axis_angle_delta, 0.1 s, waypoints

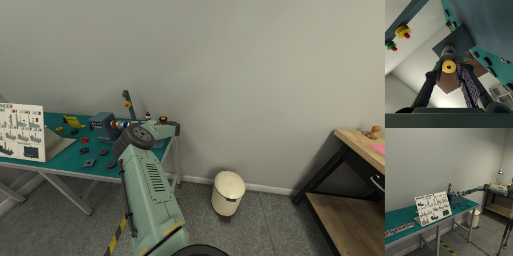R 822 445 116, 1 100 0, -60 1 -80, 28. Base. Camera 243 12 556, 80 11 -58, 14 -99 0

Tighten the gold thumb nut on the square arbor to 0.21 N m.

position: 0.0 0.0 -0.1; rotation: 0.00 1.00 0.00 48.5; gripper: 2.7
base: 0.0 0.0 0.0
